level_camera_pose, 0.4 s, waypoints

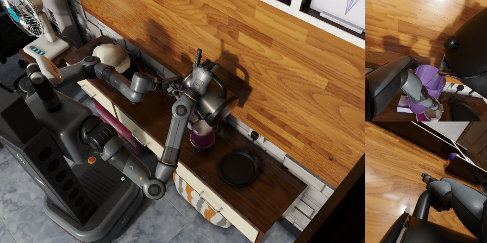R 72 859 947, 59 0 81, 23 -96 -16, 0, tips 67 95 78, 23 31 70, 6 34 61, -13 44 70. L -34 1088 987, 69 63 -37, -47 0 -88, 86, tips 16 6 124, 28 -100 125, 6 -93 126, -17 -92 121. Camera 1371, -4 79 61, 100 5 0
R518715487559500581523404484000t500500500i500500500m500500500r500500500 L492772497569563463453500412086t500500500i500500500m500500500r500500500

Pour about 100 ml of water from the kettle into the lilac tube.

R517714487558503581521403489000t499500501i500501496m500503496r500501498 L491772497569562463453501412071t502480503i504508502m497510499r500501500
